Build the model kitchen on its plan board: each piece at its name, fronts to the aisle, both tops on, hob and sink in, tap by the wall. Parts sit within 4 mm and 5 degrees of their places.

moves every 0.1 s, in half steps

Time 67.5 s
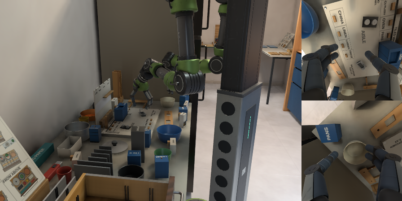C519 R542633688499600499438498421066t500457646i512540646m488541646e599574619 L489627597500600501411500545065t500542646i512459647m488459647e540571510

R606516526 L630488400498534500500
R572510517 L614490412500530500500
R543506510 L590492429500524498500
R524504505 L561494451500516498500
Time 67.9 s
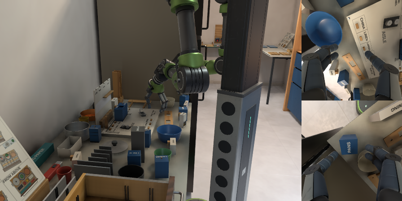C519 R557635691499600499439499421066t500457646i512540646m488541646e604574614 L508625583499600500420499560065t500542646i512459647m488459647e538562488

R510502503500500498500
hold
R502500500
hold
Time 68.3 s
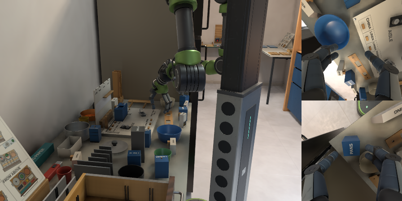C519 R558635692500600500439500421066t500457646i512540646m488541646e604574613 L512625580500600500422500563065t500542646i512459647m488459647e535560484

hold
L502500498
hold
hold
hold
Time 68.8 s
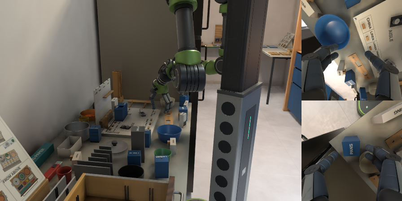C519 R558635692500600500439500421066t500457646i512540646m488541646e604574613 L512625580500600500422500563065t500542646i512459647m488459647e535560484

hold
R500500502
hold
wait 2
R500518500500502500500
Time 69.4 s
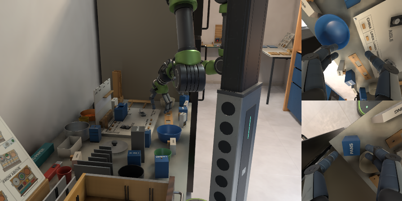C519 R558635692500600500439500421066t500457646i512540646m488541646e604574614 L512625580500600500422500563065t500542646i512459647m488459647e535560484

R502536500500504500500
R502550502502506500500
R502554502502506500500
R502548500
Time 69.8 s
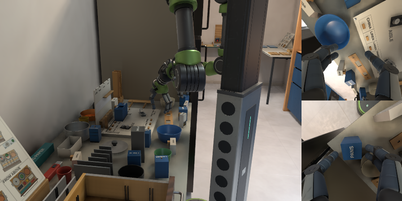C519 R558642692500600500437500423066t500457646i512540646m488541646e603574615 L512625580500600500422500563065t500542646i512459647m488459647e535560484

R502540500500504500500
R502526498
hold
hold
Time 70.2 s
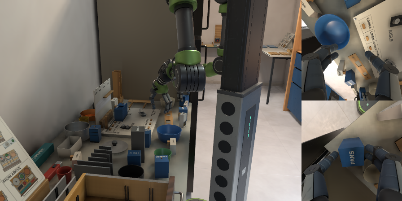C519 R558647692500600500435500424066t500457646i512540646m488541646e602574615 L512625580500600500422500563065t500542646i512459647m488459647e535560484

Rt500504500i500496500m500496500
Rt500505500i500495500m500495500
Ri500495500m500495500
Rt500505500i500495500m500495500
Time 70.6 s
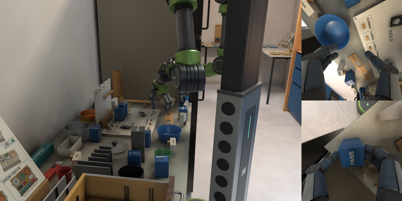C519 R558647692500600500435500424058t500461646i512537646m488537647e602574615 L512625580500600500422500563065t500542646i512459647m488459647e535560484

Rt500505500i500495500m500495500
Rt500505500i500495500m500495500
Rt500505500i500495500m500495500
Rt500506500i500495500m500495500
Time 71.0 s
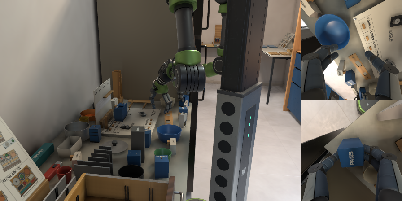C519 R558647692500600500435500424047t500467646i512531647m488531647e602574615 L512625580500600500422500563065t500542646i512459647m488459647e535560484

Rt500501499i500499500m500499500
Rt500509498i500494499m500494499
Rt500517495i500488497m500487497
Rt500523493i500483496m500483496
R500496500m500483495
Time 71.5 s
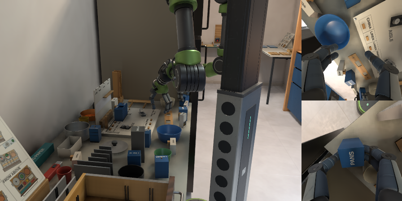C519 R558647692500600500435500424045t500469645i512531647m488531647e602574615 L512625580500600500422500563065t500542646i512459647m488459647e535560484

R500488500i500482495m500481495
R500480500
R500472500
R500468498
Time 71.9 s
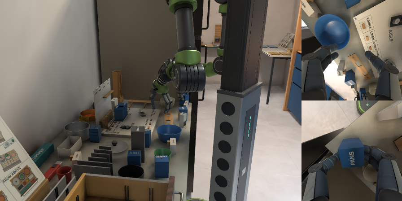C519 R558645692500600500435500424044t500470645i512531646m488531646e602574615 L512625580500600500422500563065t500542646i512459647m488459647e535560484

R502474498
R502482498
hold
hold
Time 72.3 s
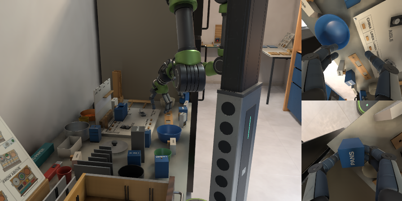C519 R558642692500600500435500424044t500470645i512531646m488531646e603574615 L512625580500600500422500563065t500542646i512459647m488459647e535560484

hold
hold
R500474500
R496446498500498500500
R480414483500488500500
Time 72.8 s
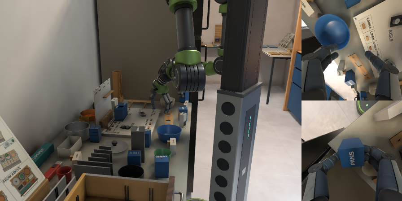C519 R557639692500600500436500424044t500470645i512531646m488531646e603574615 L512625580500600500422500563065t500542646i512459647m488459647e535560484

R460400465500476500500
R429414440500460500500
R403438421500446500500
R387462407498436500500
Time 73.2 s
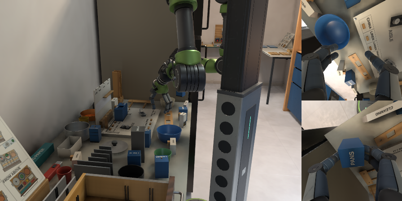C519 R548625685500600500450501413044t500470645i512531646m488531646e605574614 L512625580500600500422500563065t500542646i512459647m488459647e535560484

R380474402498430500500
R376480399498430500500
R374482399498428500500
R374482397498428502500
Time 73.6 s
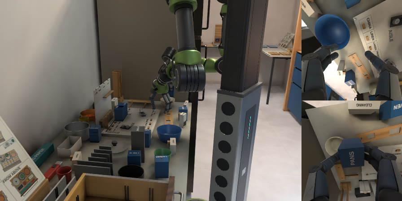C519 R529622670501600500486500401044t500470645i512531646m488531646e604574617 L512625580500600500422500563065t500542646i512459647m488459647e535560484

R374482397498428502500
R374482397498428502500
R374484397498430502500
R374484397498430502500
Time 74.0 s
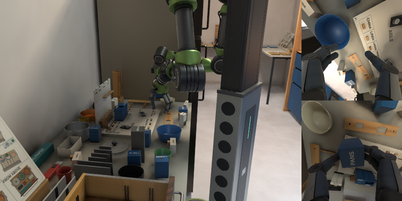C519 R509619654501600500525500403044t500470645i512531646m488531646e597574619 L512625580500600500422500563065t500542646i512459647m488459647e535560484

R374482397498428502500
R374482399498428502500
R374482399498428502500
R374482399498428502500
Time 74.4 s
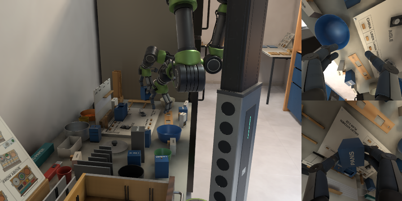C519 R489616638502600500560499420044t500470645i512531646m488531646e584573619 L512625580500600500422500563065t500542646i512459647m488459647e535560484

R374482399498430502500
R374480399498430502500
R374480397498430502500
R374482399498428502500
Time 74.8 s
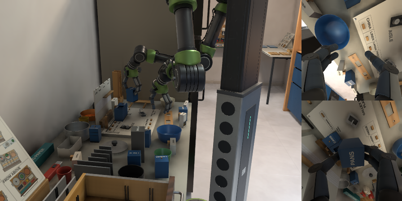C519 R469614621502600500585498448044t500470645i512531646m488531646e569569617 L512625580500600500422500563065t500542646i512459647m488459647e535560484

R380490402498430502500
R403524421498444502500
R431562445498460502500
R461586471
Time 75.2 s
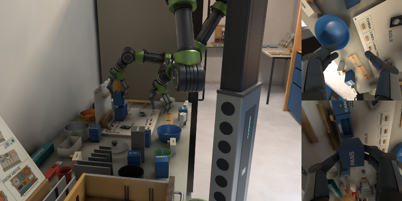C519 R453617608503600500598497479044t500470645i512531646m488531646e554563614 L512625580500600500422500563065t500542646i512459647m488459647e535560484

R485592490
R498588502498496502500
R503584506
R505572509
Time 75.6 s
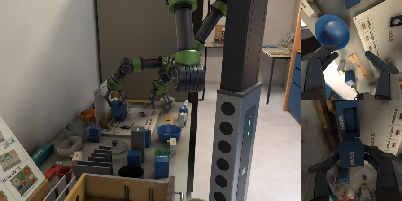C519 R450631607502600499599498483044t500470645i512531646m488531646e551561613 L512625580500600500422500563065t500542646i512459647m488459647e535560484

R505560507
R503540504
R504522502
R502510502
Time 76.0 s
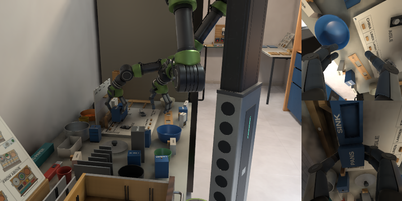C519 R450639607502600499599498483044t500470645i512531646m488531646e550560614 L512625580500600500422500563065t500542646i512459647m488459647e535560484

hold
hold
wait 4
R504496501
hold
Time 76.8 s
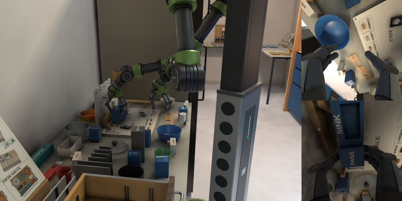C519 R450640608502600499599498483044t500470645i512531646m488531646e550560614 L512625580500600500422500563065t500542646i512459647m488459647e535560484

hold
R504496501
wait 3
R504500501
R504502501502500500500t500520495i500481495
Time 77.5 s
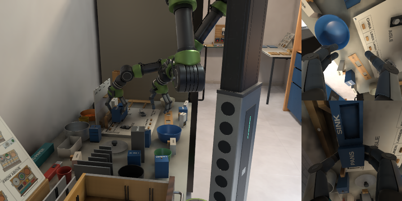C519 R451639608502600499599498483044t500470645i512531646m488531646e550560614 L512625580500600500422500563065t500542646i512459647m488459647e535560484

R504504501
R502506500
R502506500
R502508500
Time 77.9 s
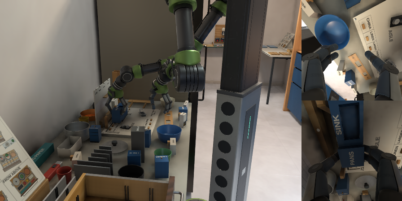C519 R451641608502600500599498483044t500469645i512530646m488530646e550560613 L512625580500600500422500563065t500542646i512459647m488459647e535560484

R504508501
R504510501
R502510500
R502510500
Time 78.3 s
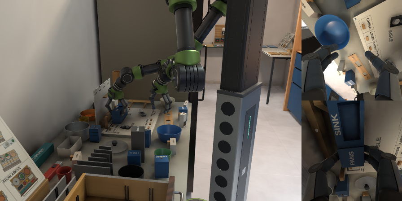C519 R451642608502600500599498483044t500469645i512530646m488530646e549559613 L512625580500600500422500563065t500542646i512459647m488459647e535560484

hold
hold
hold
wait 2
Rt500510498i500491498m500490498
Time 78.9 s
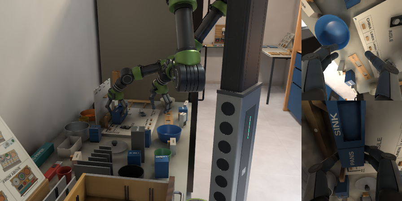C519 R451643608502600500599498483046t500468645i512531646m488531647e548559613 L512625580500600500422500563065t500542646i512459647m488459647e535560484

Rt500499500i500499500m500499500
Rt500498500i500501500m500501500
Rt500498500i500503500m500503500
Rt500497500i500504500m500504500
Ri500503500m500503500
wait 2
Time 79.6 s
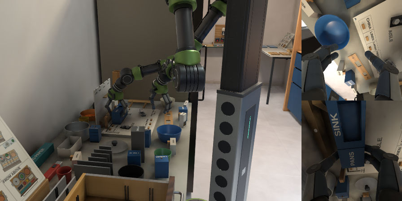C519 R451643608502600500599498483053t500465645i512535646m488535647e548559613 L512625580500600500422500563065t500542646i512459647m488459647e535560484

R504486501t500496500i500503500m500503500
R504462501
R502436500i500503500
R502416500
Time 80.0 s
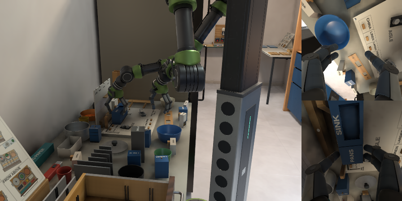C519 R451639608502600500599498483059t500461645i512537646m488537647e550560614 L512625580500600500422500563065t500542646i512459647m488459647e535560484

R519406509500508500500
R549406525500522500500
R585416543500538500500t500508500i500492500m500492500
R615430559502552500500t500512500i500488500m500488500
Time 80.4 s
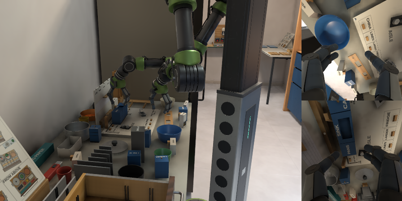C519 R456625611501600500597499474058t500462645i512537646m488536647e558565615 L512625580500600500422500563065t500542646i512459647m488459647e535560483

R634442568502562500500t500512500i500488500m500488500
R644450573502566498500t500512500i500488500m500488500
R647454576502568498500t500503500i500498500m500497500
R647456578502568498500t500509497i500492498m500492498
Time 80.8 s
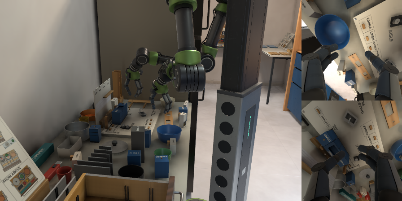C519 R477616622501600500583499444030t500476645i512524647m488523647e576571617 L512625580500600500422500563065t500542646i512459647m488459647e535560484

R647456578502568498500t500501500i500499500m500499500
R647456578502568498500t500508498i500493498m500493498
R647456576502570498500t500499502i500499501m500500501
R647456576502570498500t500503499i500497499m500496499
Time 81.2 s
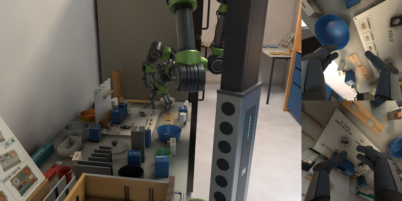C519 R500609634501600500557499418021t500481644i512519645m488519646e593574619 L512625580500600500422500563065t500542646i512459647m488459647e535560484

R647456576502570500500t500510497i500491498m500491498
R647456576502568498500t500499501i500501501m500501501
R647456576502568498500
R647456578500568498500
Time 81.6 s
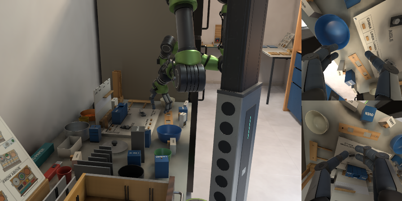C519 R523602646501600500523500403018t500482645i512518646m488517646e607574618 L512625580500600500422500563065t500542646i512459647m488459647e535560484

R647456578502568498500
R645456575502568498500m500501500
R645456575502568498500
R645456575502568498500
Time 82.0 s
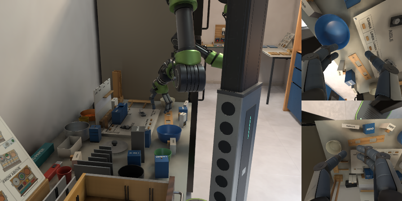C519 R545595658500600500486500401023t500479646i512520647m488520647e617572612 L512625580500600500422500563065t500542646i512459647m488459647e535560484

R647458576502568498500 L509502511502496500500
R647458576502568498500 L524506531506488501500
R645458575502570498500 L545512560510478499500
R645456575500570498500 L567518589516466498500
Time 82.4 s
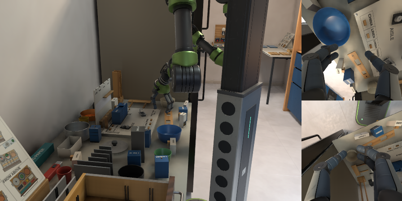C519 R568588670500600500452500413023t500479646i512520647m488520647e616571603 L515626583500600502419499559065t500542646i512459647m488459647e530562486

R645456577502570498500 L582522612521458497500
R647458578504568499500 L593524625523454495500
R649458578508568499500 L598524632523452493500
R649458578512568498500 L600522632523452491500
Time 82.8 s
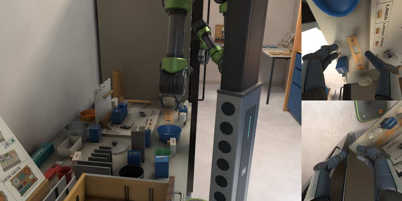C519 R590581682499600501423500436023t500479646i512520647m488520647e606573604 L528630602500599514407495538065t500542646i512459647m488459647e522569505

R651458576516568498500 L598522628523452491500
R650460574519568496500 L595522623522454489500
R650470574519568496500 L583518608520460488500
R646484573514568498500 L562514583515468490500
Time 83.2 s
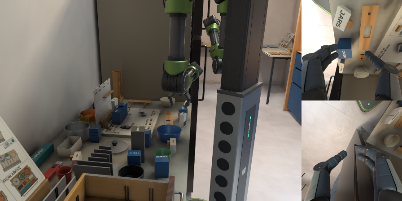C519 R613575694501600510405504469023t500479646i512520647m488520647e599574616 L543633622501597526401497513065t500542646i512459647m488459647e527574526

R640506571508564499500 L541508554511478493500
R633532566500560502500 L524504529
R616562557492552503500 L514502514504494499500
R597588547483544506500
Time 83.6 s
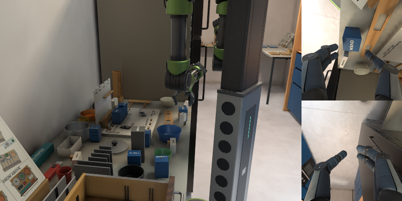C519 R633579705503599510400503501023t500479646i512520647m488520647e601573630 L548634630500595530400499503065t500542646i512459647m488459647e530574534

R574606536481532508500
R553618525485524506500
R532624514490514503500
R517624506496508501500
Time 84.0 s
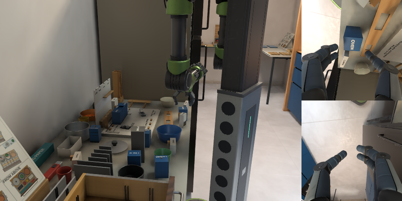C519 R643596710500600500401500516023t500479646i512520647m488520647e604572636 L549635630500595531400499503065t500542646i512459647m488459647e530574534

R508624501
R502624498
R501614496
R501596496
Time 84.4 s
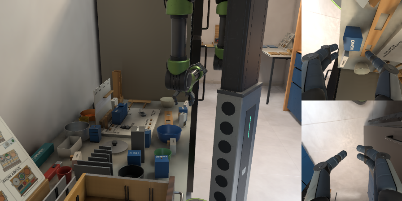C519 R644616711500600499402500518023t500479646i512520647m488520647e603573632 L549635630500595531400500503065t500542646i512459647m488459647e530574534

R501566496
R500538498
hold
hold
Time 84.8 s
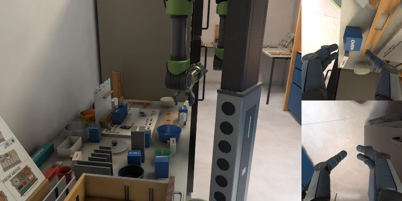C519 R644625711500600500402500518023t500479646i512520647m488520647e603573631 L549635630500595531400500503065t500542646i512459647m488459647e530574534

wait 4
R499498496 L499500496
hold
hold
R499498496 L499498496
hold
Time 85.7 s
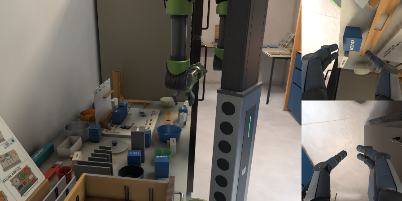C519 R644625710500600500402500518023t500479646i512520647m488520647e603573631 L548635630500595531400500503065t500542646i512459647m488459647e530574534

hold
hold
L500520498
L500540498
L500558498500500498500
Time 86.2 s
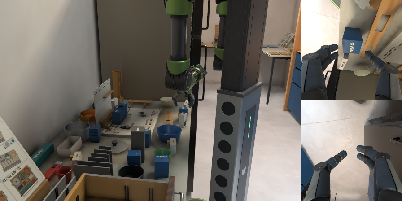C519 R644625710500600500402500518023t500479646i512520647m488520647e603573631 L548638630500595531400499503065t500542646i512459647m488459647e530574534

L501562496
L499556496
L501544496
L500528498
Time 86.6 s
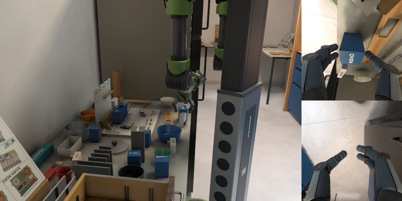C519 R644625710500600500402500518023t500479646i512520647m488520647e603573631 L548647630501595531400500503065t500542646i512459647m488459647e531574535

hold
hold
Lt500496500i500504500m500504500
Lt500495500i500505500m500505500
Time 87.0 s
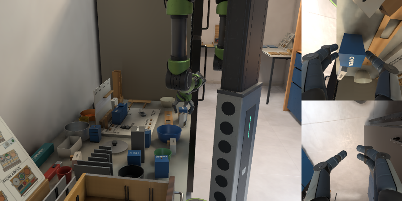C519 R644625710500600500402500518023t500479646i512520647m488520647e603573631 L548648630501595531400500503062t500540646i512461647m488461647e531574536

Li500505500m500505500
Lt500495500i500505500m500505500
Lt500495500i500505500m500505500
Lt500495500i500505500m500505500
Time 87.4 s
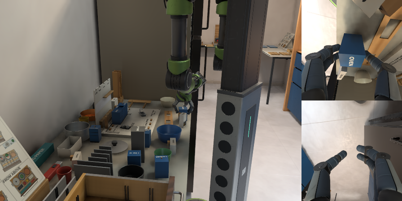C519 R644625710500600500402500518023t500479646i512520647m488520647e603573631 L548648630501595531400500503051t500534646i512466647m488466647e531574536

Lt500494500i500505500m500505500
Lt500494500i500505500m500505500
Lt500496499i500503500m500503500
Lt500488496i500509498m500509498
Lt500480493i500515496m500515496
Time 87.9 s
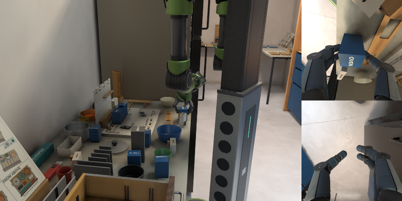C519 R644625710500600500402500518023t500479646i512520647m488520647e603573631 L548648630501595531400500503045t500531645i512468647m488469647e531574536

Lt500478492i500518495m500518495
L500498498t500478493i500519495m500518495
L500490498t500479494
L500480498m500519495
